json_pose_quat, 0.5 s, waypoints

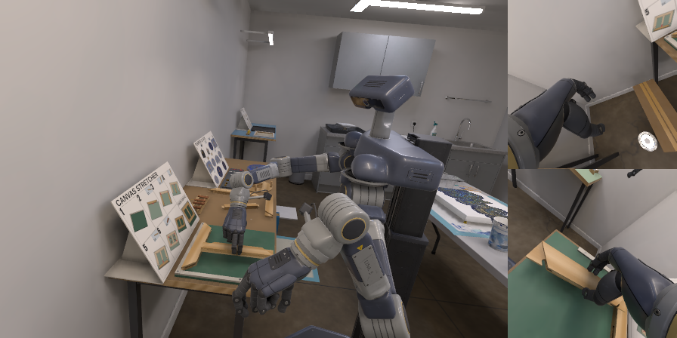R 435 183 70, -1 2 -100, -20 98 2, 34, tips 15 20 124, 23 69 125, 6 70 125, -10 43 56, -22 42 51. L 270 553 212, 1 0 -100, -92 -39 -1, 58, tips 15 -10 125, 23 -83 125, 7 -83 125, -10 -40 66, -22 -39 59. Base. Camera 216 971 626, 22 -93 -31, -96 -26 9
{"right": {"position": [0.435, 0.183, 0.070], "rotation": [0.003, 0.101, -0.995, -0.011], "gripper": 0.034, "thumb": [0.015, 0.020, 0.124], "index": [0.023, 0.069, 0.125], "middle": [0.006, 0.070, 0.125], "ring": [-0.010, 0.043, 0.056], "little": [-0.022, 0.042, 0.051]}, "left": {"position": [0.270, 0.553, 0.212], "rotation": [0.001, -0.833, 0.553, -0.004], "gripper": 0.058, "thumb": [0.015, -0.010, 0.125], "index": [0.023, -0.083, 0.125], "middle": [0.007, -0.083, 0.125], "ring": [-0.010, -0.040, 0.066], "little": [-0.022, -0.039, 0.059]}, "base": [0.000, 0.000, 0.000]}

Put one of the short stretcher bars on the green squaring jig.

{"right": {"position": [0.414, 0.241, 0.051], "rotation": [0.000, 0.093, -0.996, -0.016], "gripper": 0.020, "thumb": [0.017, 0.045, 0.117], "index": [0.022, 0.057, 0.122], "middle": [0.005, 0.059, 0.121], "ring": [-0.010, 0.044, 0.056], "little": [-0.021, 0.042, 0.051]}, "left": {"position": [0.270, 0.554, 0.212], "gripper": 0.059, "little": [-0.021, -0.039, 0.060]}}
